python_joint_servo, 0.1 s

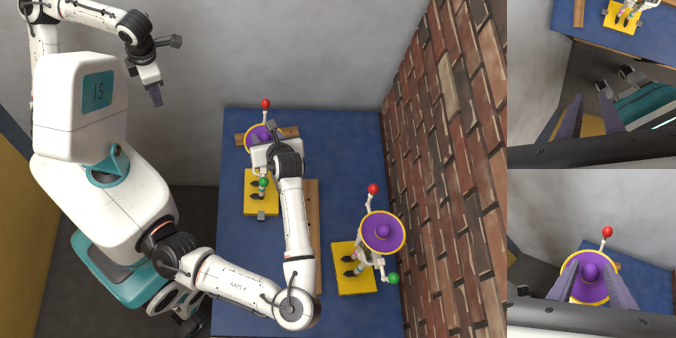R joints 137 70 -115 122 -60 53 -9, 445 -156 395, 39 61 -69, 84 -54 0, 49. L joints 141 34 -94 107 138 -101 53, 302 118 456, -1 0 -100, -39 -92 0, 30. Torso joints 392. Base. Camera -40 -561 1474, 33 30 -90, 69 -72 1
right.servo_j([2.394, 1.223, -2.010, 2.124, -1.052, 0.925, -0.156])
right.gripper.move(0.049)
left.servo_j([2.466, 0.597, -1.646, 1.866, 2.416, -1.757, 0.920])
left.gripper.move(0.030)
torso.move(0.392)
base.move(0.000, 0.000, 0.000)

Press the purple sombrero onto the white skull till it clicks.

right.servo_j([2.426, 1.198, -1.959, 2.074, -0.997, 0.992, -0.151])
